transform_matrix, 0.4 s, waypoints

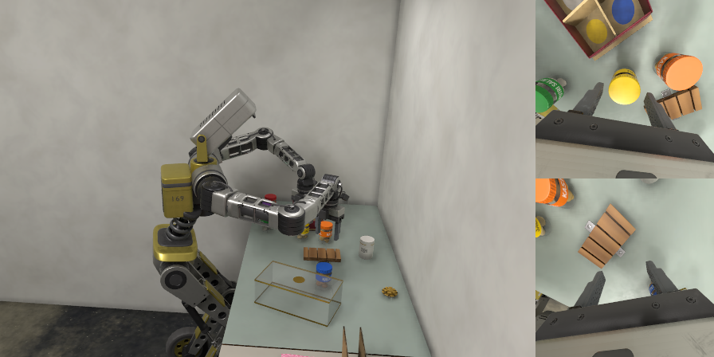R 480 -221 133, 1 0 -100, 60 -80 0, 72. L 459 4 98, -1 0 -100, 51 -86 0, 72. Base. Camera -121 -1676 938, 23 91 -35, 97 -23 2
right matrix: 0.801 0.599 0.005 0.480 0.599 -0.801 -0.002 -0.221 0.003 0.005 -1.000 0.133; gripper: 0.072
left matrix: 0.860 0.510 -0.006 0.459 0.510 -0.860 -0.004 0.004 -0.007 0.000 -1.000 0.098; gripper: 0.072
base: 0.000 0.000 0.000

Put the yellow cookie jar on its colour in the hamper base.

right matrix: 0.802 0.597 0.004 0.480 0.597 -0.802 -0.003 -0.221 0.001 0.005 -1.000 0.133
left matrix: 0.864 0.504 0.001 0.459 0.504 -0.864 -0.006 0.005 -0.002 0.006 -1.000 0.069
